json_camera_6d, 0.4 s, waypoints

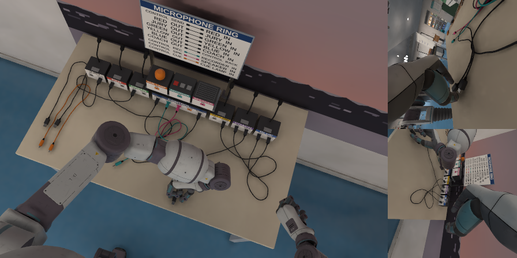R 369 283 1207, 48 -19 85, -65 -73 21, 21, tips 21 29 153, 22 86 155, 9 54 93. L -75 292 1435, -32 72 62, 94 33 10, 16, tips 21 -33 154, 23 -84 155, 9 -54 93. Base. Camera 1477, 7 -34 -94
{"right": {"position": [0.369, 0.283, 1.207], "rotation": [-0.581, 0.660, 0.475, -0.653, -0.727, 0.211], "gripper": 0.021, "thumb": [0.021, 0.029, 0.153], "index": [0.022, 0.086, 0.155], "middle": [0.009, 0.054, 0.093]}, "left": {"position": [-0.075, 0.292, 1.435], "rotation": [0.130, -0.614, 0.778, 0.938, 0.330, 0.104], "gripper": 0.016, "thumb": [0.021, -0.033, 0.154], "index": [0.023, -0.084, 0.155], "middle": [0.009, -0.054, 0.093]}, "base": [0.000, 0.000, 0.000]}

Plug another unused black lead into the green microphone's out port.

{"right": {"position": [0.369, 0.283, 1.207], "rotation": [-0.582, 0.660, 0.475, -0.653, -0.727, 0.211], "gripper": 0.021, "thumb": [0.022, 0.029, 0.153], "index": [0.022, 0.086, 0.155], "middle": [0.009, 0.054, 0.093]}, "left": {"position": [-0.074, 0.292, 1.437], "rotation": [0.136, -0.619, 0.774, 0.937, 0.333, 0.102], "gripper": 0.015, "thumb": [0.021, -0.033, 0.154], "index": [0.022, -0.084, 0.155], "middle": [0.009, -0.053, 0.093]}, "base": [0.000, 0.000, 0.000]}
